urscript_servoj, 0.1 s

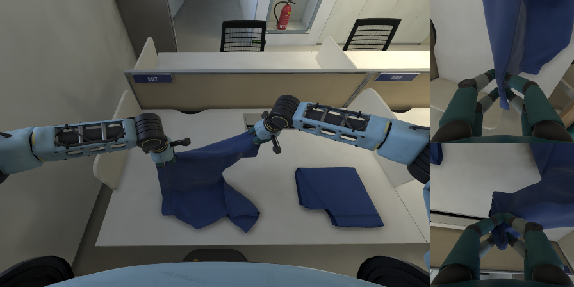R joints 72 46 -92 99 61 -64 -43, 535 -169 1024, 32 7 -95, -23 97 0, 0, tips 19 -2 131, 19 6 132, -19 8 130, -19 -9 130. L joints 73 49 -96 116 57 -76 84, 445 170 1024, 23 5 -97, -95 -20 -24, 0, tips 19 -1 129, 19 -14 134, -19 -8 133, -19 8 133. Torso joints 883. Base. Head 0 55. Camera 126 0 1572, 57 0 -82, 0 -100 0
servoj([1.2647, 0.7968, -1.6123, 1.7302, 1.0634, -1.1125, -0.7559]) # right
rq_move(255) # right
set_thumb([0.019, -0.002, 0.131]) # right
set_index([0.019, 0.006, 0.132]) # right
set_middle([-0.019, 0.008, 0.130]) # right
set_ring([-0.019, -0.009, 0.130]) # right
servoj([1.2808, 0.8618, -1.6831, 2.0237, 1.0032, -1.3277, 1.4658]) # left
rq_move(255) # left
set_thumb([0.019, -0.001, 0.129]) # left
set_index([0.019, -0.014, 0.134]) # left
set_middle([-0.019, -0.008, 0.133]) # left
set_ring([-0.019, 0.008, 0.133]) # left
set_torso([0.883])
set_base([0.000, 0.000, 0.0000])
set_head([0.0004, 0.9615])

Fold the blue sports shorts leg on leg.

servoj([1.2369, 0.7130, -1.6159, 1.5922, 1.0645, -1.0685, -0.7972]) # right
set_thumb([0.019, 0.027, 0.110]) # right
set_index([0.019, -0.036, 0.095]) # right
set_middle([-0.019, -0.028, 0.100]) # right
set_ring([-0.019, 0.028, 0.102]) # right
servoj([1.2533, 0.8335, -1.6896, 1.9105, 0.9963, -1.2668, 1.4040]) # left
set_thumb([0.019, -0.026, 0.111]) # left
set_index([0.019, 0.035, 0.095]) # left
set_middle([-0.019, 0.035, 0.096]) # left
set_ring([-0.019, -0.035, 0.096]) # left
set_head([0.0004, 0.9601])
